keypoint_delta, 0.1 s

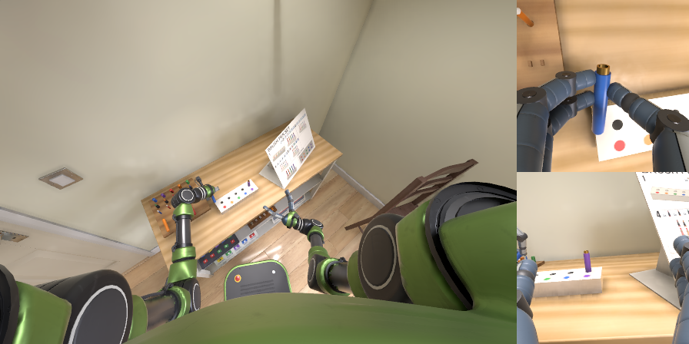R 97 832 362, -58 -26 77, 80 0 60, 126, tips 0 -75 146, 12 74 147, -12 74 147. L -258 845 410, -7 91 41, 90 -12 42, 9, tips 0 12 145, 12 -14 146, -12 -14 147. Base. Camera 939, 0 84 54, 100 0 0

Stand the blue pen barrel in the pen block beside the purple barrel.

R500500500500500501499500501t500500500i500500500m500500500 L537511480494462553508462566t500486494i500511496m500512495 B500500500
